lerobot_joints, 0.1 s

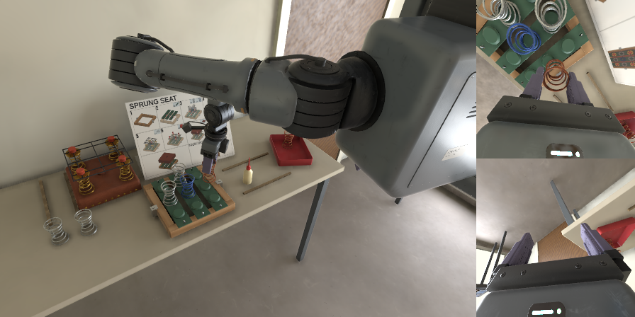R joints -41 9 -16 142 48 -77 -12, 251 -243 109, 34 0 -94, 33 94 12, 94. L joints 90 50 -119 110 -66 -17 22, 426 299 121, 9 12 -99, 80 -60 0, 46. Torso joints 636. Base. Camera -319 528 773, 71 -32 -62, -37 -93 5
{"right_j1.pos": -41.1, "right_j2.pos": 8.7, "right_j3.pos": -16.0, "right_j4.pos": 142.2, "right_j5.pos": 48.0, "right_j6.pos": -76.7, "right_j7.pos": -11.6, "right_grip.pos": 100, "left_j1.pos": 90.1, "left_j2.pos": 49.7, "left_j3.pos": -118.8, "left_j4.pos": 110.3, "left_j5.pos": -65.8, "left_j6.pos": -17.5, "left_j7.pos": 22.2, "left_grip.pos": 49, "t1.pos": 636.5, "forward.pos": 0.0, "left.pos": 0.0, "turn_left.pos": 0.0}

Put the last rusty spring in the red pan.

{"right_j1.pos": -41.1, "right_j2.pos": 8.7, "right_j3.pos": -16.1, "right_j4.pos": 142.2, "right_j5.pos": 48.0, "right_j6.pos": -76.7, "right_j7.pos": -11.5, "right_grip.pos": 100, "left_j1.pos": 90.4, "left_j2.pos": 42.3, "left_j3.pos": -117.3, "left_j4.pos": 107.0, "left_j5.pos": -66.5, "left_j6.pos": -15.4, "left_j7.pos": 18.5, "left_grip.pos": 38, "t1.pos": 636.4, "forward.pos": 0.3, "left.pos": 0.0, "turn_left.pos": 0.0}
